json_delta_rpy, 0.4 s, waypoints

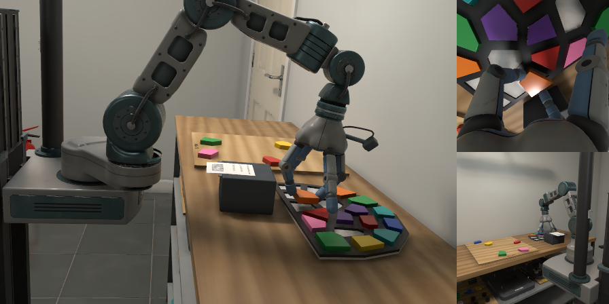R 518 -179 47, -15 -1 -99, -99 -6 15, 44, tips 0 -31 157, 119 0 143, 0 32 157, -118 0 144. Base. Camera 187 -1038 359, 17 95 -26, 98 -15 9

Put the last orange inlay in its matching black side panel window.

{"arm": {"position": {"x": 0.1, "y": 0.6, "z": -2.8}, "rotation": {"roll": -0.1, "pitch": 0.0, "yaw": 0.1}, "grip": 0.18, "thumb": {"thumb_x": 0.0, "thumb_y": 2.8, "thumb_z": -0.6}, "index": {"index_x": 0.1, "index_y": 0.0, "index_z": 0.3}, "middle": {"middle_x": 0.0, "middle_y": -5.3, "middle_z": -1.5}, "ring": {"ring_x": 0.2, "ring_y": 0.0, "ring_z": -0.9}}, "base": {"forward": 0.1, "left": 0.0, "turn_left": 0.0}}
